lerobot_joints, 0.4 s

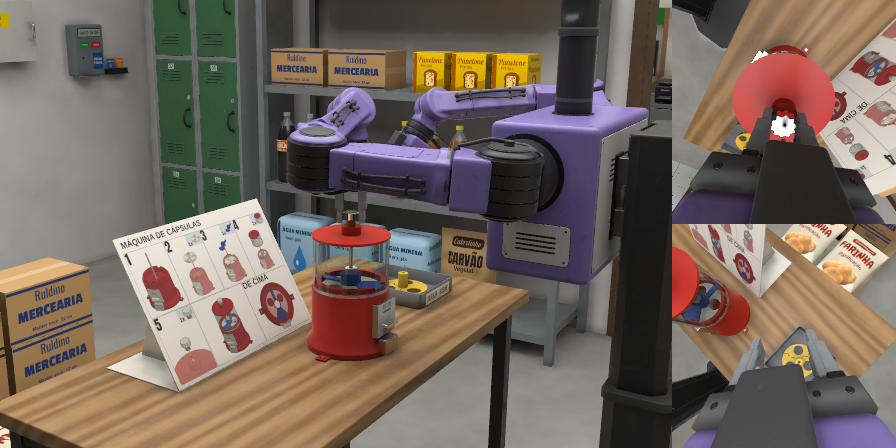R joints 123 71 57 106 -50 -62 -8, 553 -265 1045, 36 45 -82, 78 -63 0, 60. L joints 93 21 95 94 -46 -118 -130, 476 16 1033, 0 0 -100, 89 46 0, 33. Torso joints 769. Base. Camera -351 1366 1420, 52 -82 -25, -84 -54 0
{"right_j1.pos": 123.4, "right_j2.pos": 70.5, "right_j3.pos": 56.5, "right_j4.pos": 106.1, "right_j5.pos": -49.6, "right_j6.pos": -61.8, "right_j7.pos": -7.8, "right_grip.pos": 64, "left_j1.pos": 93.5, "left_j2.pos": 21.5, "left_j3.pos": 95.1, "left_j4.pos": 94.0, "left_j5.pos": -46.3, "left_j6.pos": -118.4, "left_j7.pos": -129.6, "left_grip.pos": 35, "t1.pos": 769.2, "forward.pos": 0.0, "left.pos": 0.0, "turn_left.pos": 0.0}

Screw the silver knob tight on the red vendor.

{"right_j1.pos": 123.2, "right_j2.pos": 70.5, "right_j3.pos": 56.7, "right_j4.pos": 106.1, "right_j5.pos": -49.8, "right_j6.pos": -61.8, "right_j7.pos": -7.7, "right_grip.pos": 64, "left_j1.pos": 88.0, "left_j2.pos": 20.7, "left_j3.pos": 101.2, "left_j4.pos": 93.9, "left_j5.pos": -47.1, "left_j6.pos": -125.3, "left_j7.pos": -157.4, "left_grip.pos": 25, "t1.pos": 769.8, "forward.pos": 0.0, "left.pos": 0.0, "turn_left.pos": 0.0}
